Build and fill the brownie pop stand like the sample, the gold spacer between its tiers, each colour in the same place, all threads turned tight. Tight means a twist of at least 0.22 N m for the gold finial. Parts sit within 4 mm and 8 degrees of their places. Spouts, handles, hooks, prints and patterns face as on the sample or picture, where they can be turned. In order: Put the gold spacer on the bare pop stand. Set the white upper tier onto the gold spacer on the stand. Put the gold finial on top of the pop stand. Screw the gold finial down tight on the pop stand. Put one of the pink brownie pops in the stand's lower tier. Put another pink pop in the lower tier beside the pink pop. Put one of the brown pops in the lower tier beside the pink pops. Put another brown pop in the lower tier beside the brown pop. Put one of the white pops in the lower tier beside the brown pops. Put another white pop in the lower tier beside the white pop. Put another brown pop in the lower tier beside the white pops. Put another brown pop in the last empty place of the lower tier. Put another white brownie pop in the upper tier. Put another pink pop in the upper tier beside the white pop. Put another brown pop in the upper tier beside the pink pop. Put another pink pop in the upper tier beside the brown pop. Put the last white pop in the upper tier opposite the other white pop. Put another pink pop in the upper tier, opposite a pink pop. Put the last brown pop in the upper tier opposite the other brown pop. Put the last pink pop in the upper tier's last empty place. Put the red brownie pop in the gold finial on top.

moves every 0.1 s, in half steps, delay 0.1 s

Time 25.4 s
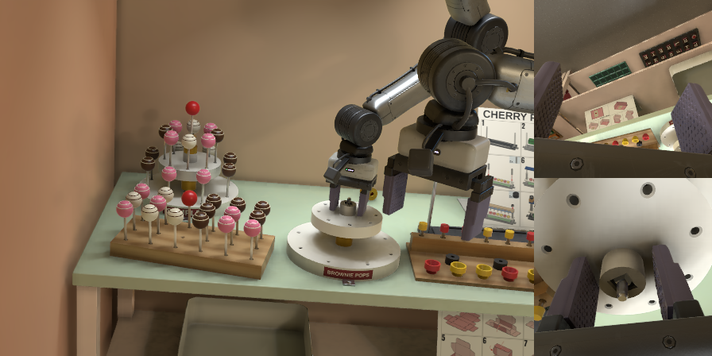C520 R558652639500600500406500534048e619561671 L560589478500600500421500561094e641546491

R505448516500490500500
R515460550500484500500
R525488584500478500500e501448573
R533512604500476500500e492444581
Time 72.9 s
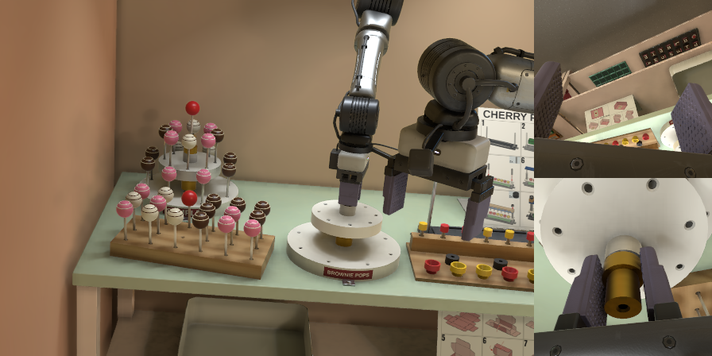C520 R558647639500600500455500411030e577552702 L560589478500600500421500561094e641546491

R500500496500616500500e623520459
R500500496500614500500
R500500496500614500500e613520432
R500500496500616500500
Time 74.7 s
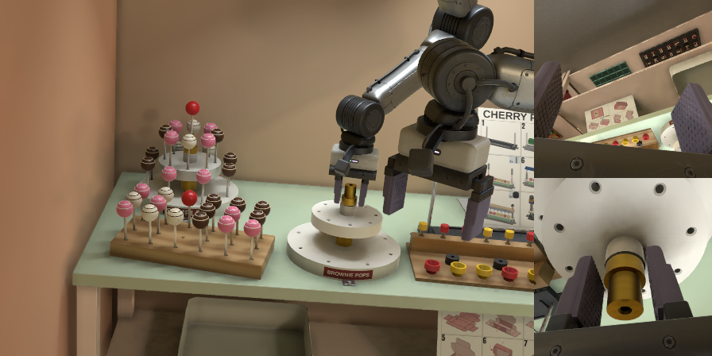C520 R558647638500600500401500514039e613558682 L560589478500600500421500561094e641546491

R499500503500392500500
R501500502500390500500e390482570
R502500499500392500500
R500498500500392500500e381482545
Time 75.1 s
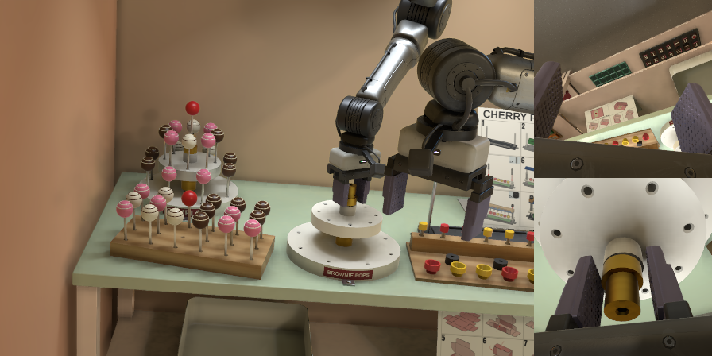C520 R558647638499600500425499434039e589554698 L560589478500600500421500561094e641546491

R500498500500392500500
R498500501499392498500
R501500502501392497500
R500500500500392500500e386486499
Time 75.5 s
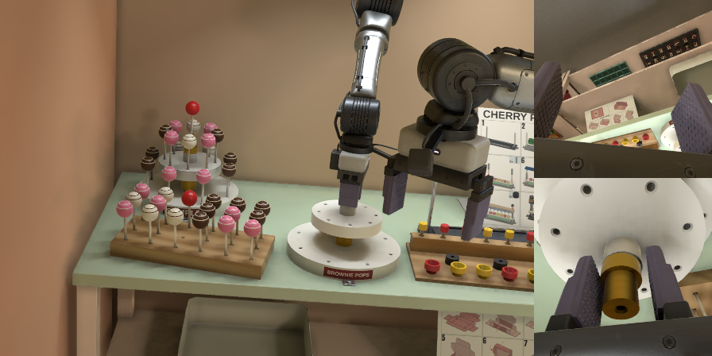C520 R558647639500600500495500400039e565550703 L560589478500600500421500561094e641546491

R500500500500392500500
R498500501500392500500
R500500500499392498500
R500500500499392498500
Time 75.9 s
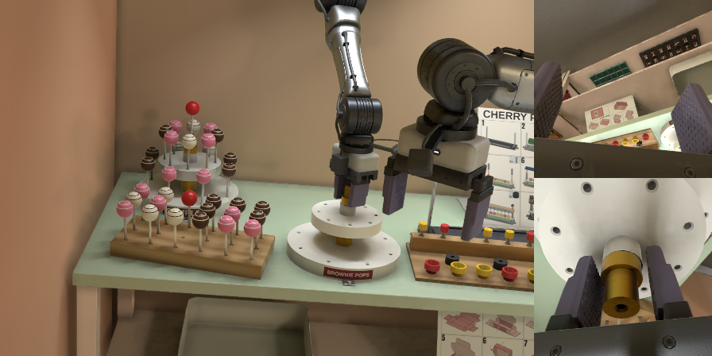C520 R558647639500600500560500420039e549548701 L560589478500600500421500561094e641546491

R500500500502392499500
R500500500500392500500
R499500498500392500500
R500500500500390500500
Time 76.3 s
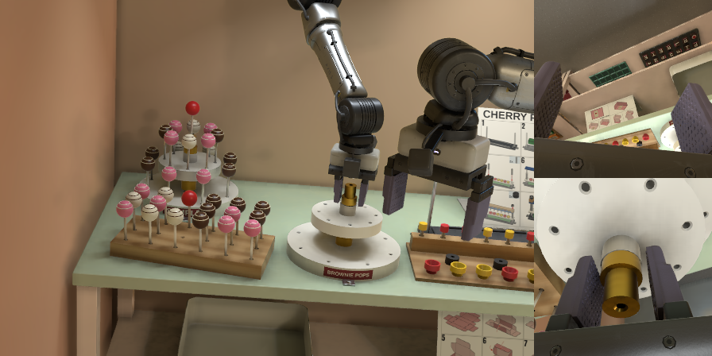C520 R558647639500600500600500495039e531547694 L560589478500600500421500561094e641546491

R500500500500392500500
R500500500500392500500
R500500500502392499500
R499500498502404499500
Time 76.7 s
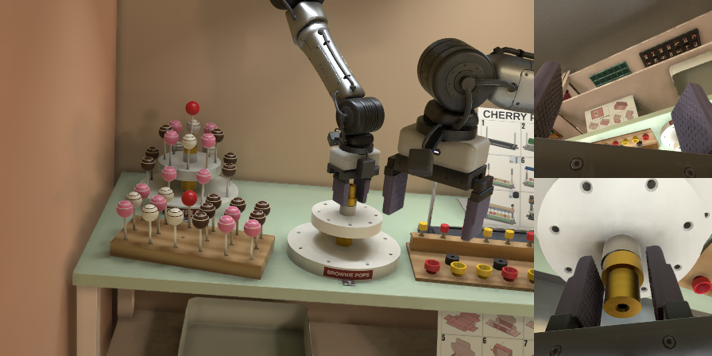C520 R558647639500600500574500568039e522546687 L560589478500600500421500561094e641546491

R500500500500444500500
R501500502500480500500
hold
R499500498500502500485
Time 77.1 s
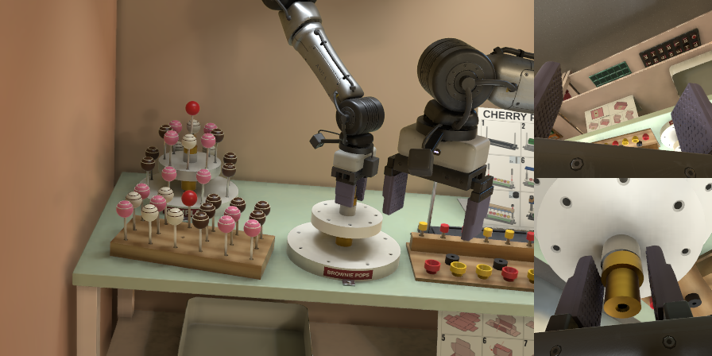C520 R558647639500600500554500584039e520546685 L560589478500600500421500561094e641546491

hold
hold
hold
hold
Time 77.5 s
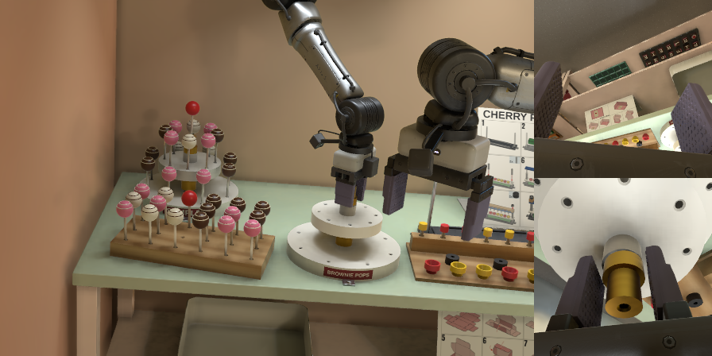C520 R558647639500600500555500584031e520546686 L560589478500600500421500561094e641546491

hold
R499500498500512500500
R499500498500552500491
R499500498500590500500
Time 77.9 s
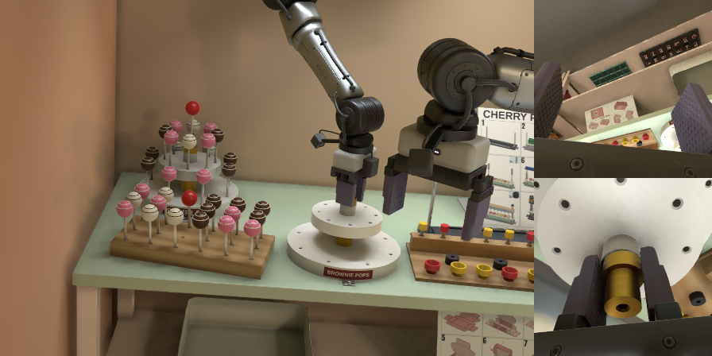C520 R558647639500600500567500575030e521546687 L560589478500600500421500561094e641546491

R499500498500608500500
R501500497500610500500e536502527
R501500497500608500500
R501500497500608500500
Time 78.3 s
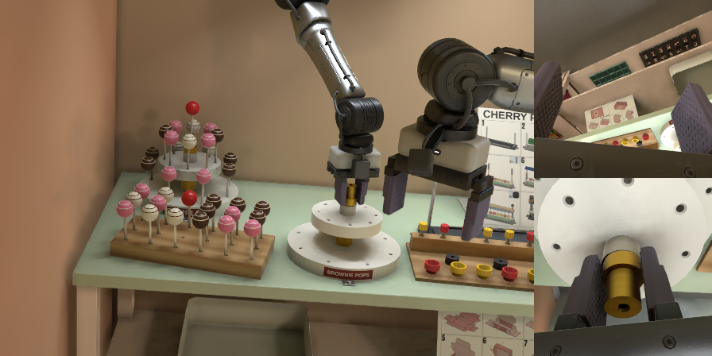C520 R558647639500600500600500506030e529546692 L560589478500600500421500561094e641546491

R502500499500610500500
R502500499500610500500
R501500497500610500500
R501500497500610500500
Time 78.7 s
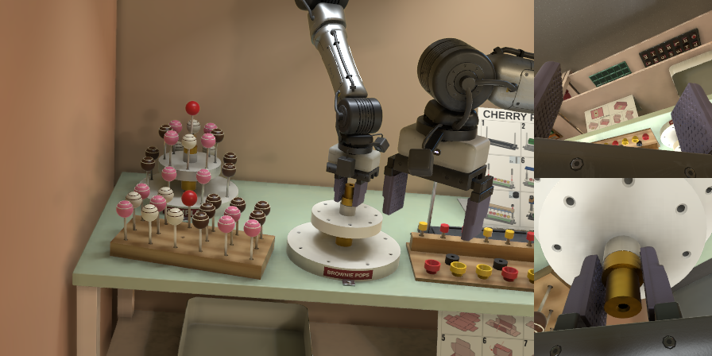C520 R558647639500600500574500433030e542548699 L560589478500600500421500561094e641546491

R501500497500608500500
R502500496500610500500e592512517
R502500496500610500500
R502500496500610500500
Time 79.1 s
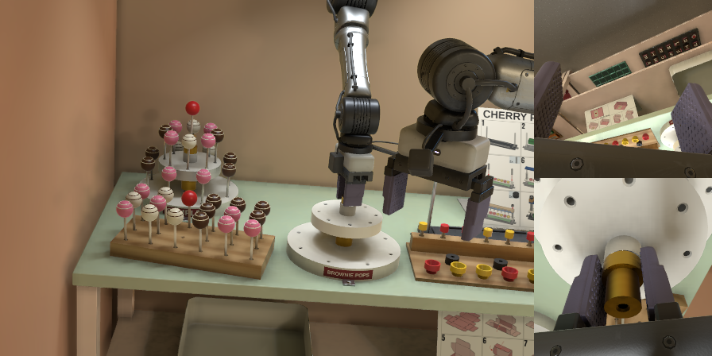C520 R558647639500600500504500400030e561550703 L560589478500600500421500561094e641546491

R502500496500608500500
R502500496500608500500e614518482
R501500494500610500500
R501500494500610500500e615518457
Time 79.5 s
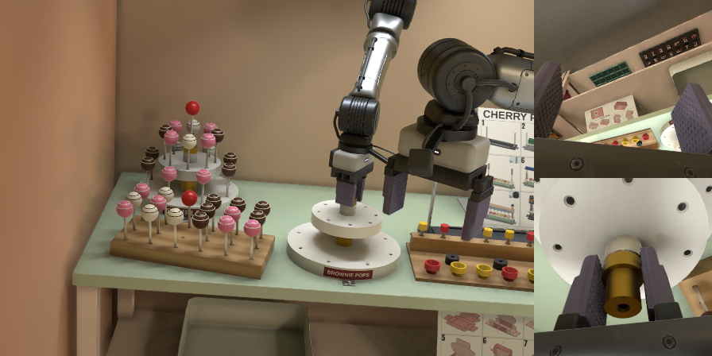C520 R558647639500600500432500427030e585553700 L560589478500600500421500561094e641546491

R501498494500610500500
R501498494500608500500e607520434
R501498494500608500500
R500498496500596500500e583518426
